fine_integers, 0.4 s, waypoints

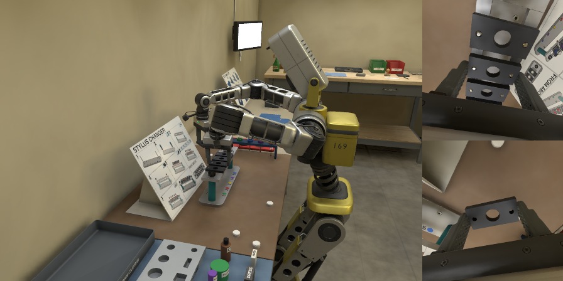R 529 -169 112, 1 0 -100, 71 -70 1, 73. L 386 76 132, 0 -18 -98, 100 0 0, 73. Base. Camera 63 1332 707, 26 -90 -35, -96 -27 0
52911,-16919,11193,28934,12080,57,7279,38624,7579,13178,21268,21286,-1880,7279,0,0,0

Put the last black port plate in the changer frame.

44976,-11482,15678,25712,18093,-19,6289,38620,7575,13080,21279,21297,-1857,6285,-11,-1,0
